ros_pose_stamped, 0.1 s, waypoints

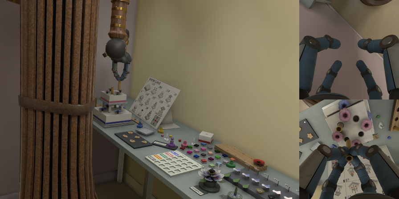R 379 -185 303, 1 0 -100, 93 -37 1, 9, tips 0 -13 178, 14 0 178, 0 15 179, -15 0 178. L 372 414 427, 0 0 -100, -71 -71 0, 60, tips 0 40 179, 40 0 179, 0 -40 179, -39 0 179. Base. Camera -1574 -714 709, 95 16 -25, 19 -98 10
right_pose: {position: {x: 0.3785, y: -0.1851, z: 0.3028}, orientation: {x: 0.826, y: 0.563, z: 0.003, w: 0.001}}
right_gripper: {position: 0.0086}
right_thumb: {thumb_x: 0.0000, thumb_y: -0.0130, thumb_z: 0.1783}
right_index: {index_x: 0.0135, index_y: 0.0004, index_z: 0.1785}
right_middle: {middle_x: -0.0004, middle_y: 0.0152, middle_z: 0.1790}
right_ring: {ring_x: -0.0148, ring_y: 0.0003, ring_z: 0.1780}
left_pose: {position: {x: 0.3716, y: 0.4144, z: 0.4272}, orientation: {x: 0.923, y: -0.384, z: 0.000, w: 0.001}}
left_gripper: {position: 0.0602}
left_thumb: {thumb_x: 0.0000, thumb_y: 0.0402, thumb_z: 0.1790}
left_index: {index_x: 0.0397, index_y: 0.0000, index_z: 0.1788}
left_middle: {middle_x: 0.0000, middle_y: -0.0397, middle_z: 0.1785}
left_ring: {ring_x: -0.0393, ring_y: 0.0000, ring_z: 0.1790}
base: {forward: 0.0000, left: 0.0000, turn_left: 0.000}

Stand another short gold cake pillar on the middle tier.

right_pose: {position: {x: 0.3730, y: -0.1899, z: 0.2940}, orientation: {x: 0.826, y: 0.563, z: 0.000, w: 0.002}}
right_gripper: {position: 0.0000}
right_thumb: {thumb_x: 0.0000, thumb_y: 0.0118, thumb_z: 0.1612}
right_index: {index_x: -0.0216, index_y: 0.0002, index_z: 0.1514}
right_middle: {middle_x: -0.0003, middle_y: -0.0221, middle_z: 0.1508}
right_ring: {ring_x: 0.0189, ring_y: 0.0002, ring_z: 0.1523}
left_pose: {position: {x: 0.3718, y: 0.4148, z: 0.4267}, orientation: {x: 0.922, y: -0.388, z: -0.001, w: 0.002}}
left_gripper: {position: 0.0613}
left_thumb: {thumb_x: 0.0000, thumb_y: 0.0401, thumb_z: 0.1790}
left_index: {index_x: 0.0394, index_y: 0.0000, index_z: 0.1789}
left_middle: {middle_x: 0.0000, middle_y: -0.0402, middle_z: 0.1788}
left_ring: {ring_x: -0.0402, ring_y: 0.0000, ring_z: 0.1789}
base: {forward: 0.0000, left: 0.0002, turn_left: 0.000}
